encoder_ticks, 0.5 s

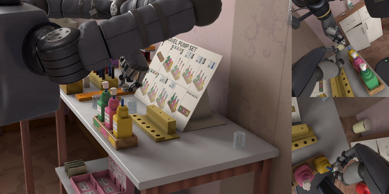R joints 111 30 -101 122 -69 99 -17, 354 -100 1016, -25 30 -92, 17 -92 -35, 11, tips 15 32 124, 24 57 126, 6 58 125, -10 43 56, -22 42 51. L joints 93 35 -92 87 143 -74 -66, 455 49 1031, -26 -16 -95, 37 89 -25, 0, tips 33 -78 95, 29 -110 121, 5 -41 64, -10 -38 59, -22 -37 55. Torso joints 678. Base. Camera -430 -1013 1413, 65 68 -34, 73 -68 1
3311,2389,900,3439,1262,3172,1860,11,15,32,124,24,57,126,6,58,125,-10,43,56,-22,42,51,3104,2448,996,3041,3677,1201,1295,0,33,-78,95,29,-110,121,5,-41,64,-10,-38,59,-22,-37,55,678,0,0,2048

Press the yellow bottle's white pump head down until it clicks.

3311,2386,900,3439,1263,3172,1861,0,16,38,122,23,53,124,6,56,125,-11,42,57,-21,41,52,2994,2193,1057,2761,3669,970,970,0,33,-78,95,29,-110,121,5,-41,64,-10,-38,59,-22,-38,55,678,0,0,2048
